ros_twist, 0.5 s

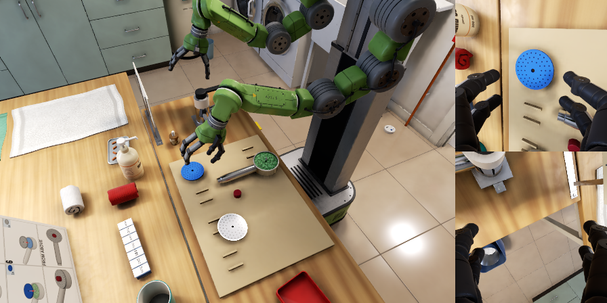R 495 -307 166, 31 -8 -95, 87 -36 32, 126, tips 18 -74 147, 18 74 147, -18 74 147, -18 -74 147. L 621 68 90, 41 -10 -91, -91 1 -42, 79, tips 18 48 146, 18 -47 147, -18 -47 146, -18 47 146. Camera 808 674 825, -29 -60 -75, -89 45 -2

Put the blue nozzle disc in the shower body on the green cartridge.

right_twist: {linear: {x: -0.001, y: 0.000, z: 0.000}, angular: {x: 0.00, y: 0.00, z: 0.00}}
right_gripper: {position: 0.126}
right_thumb: {thumb_x: 0.000, thumb_y: 0.000, thumb_z: 0.000}
right_index: {index_x: 0.000, index_y: 0.000, index_z: 0.000}
right_middle: {middle_x: 0.000, middle_y: 0.000, middle_z: 0.000}
right_ring: {ring_x: 0.000, ring_y: 0.000, ring_z: 0.000}
left_twist: {linear: {x: 0.017, y: -0.004, z: -0.026}, angular: {x: 0.06, y: 0.23, z: 0.00}}
left_gripper: {position: 0.079}
left_thumb: {thumb_x: 0.000, thumb_y: 0.000, thumb_z: 0.000}
left_index: {index_x: 0.000, index_y: 0.000, index_z: 0.000}
left_middle: {middle_x: 0.000, middle_y: 0.000, middle_z: 0.000}
left_ring: {ring_x: 0.000, ring_y: 0.000, ring_z: 0.000}
